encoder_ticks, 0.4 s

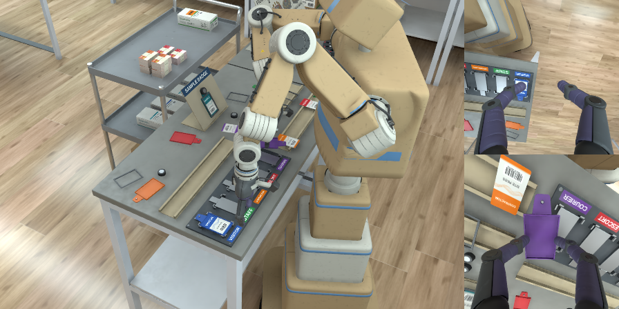R joints 88 19 -115 121 -69 -15 99, 269 -172 69, 0 0 -100, -1 100 0, 41, tips 0 -28 146, 0 29 147. L joints 139 -17 146 126 36 19 73, 324 333 225, 0 0 -100, 22 98 0, 53, tips 0 35 146, 0 -35 147. Torso joints 621. Base. Camera 292 1203 1204, 6 -75 -66, -100 -7 0
3044,2270,744,3425,1262,1874,3173,41,0,-28,146,0,29,147,3628,1853,3711,3481,2456,2265,2879,53,0,35,146,0,-35,147,621,0,0,2048

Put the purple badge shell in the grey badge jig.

3054,2246,734,3413,1275,1885,2833,26,0,-13,141,0,5,139,3628,1853,3710,3481,2456,2265,2879,53,0,35,146,0,-35,147,621,0,0,2048
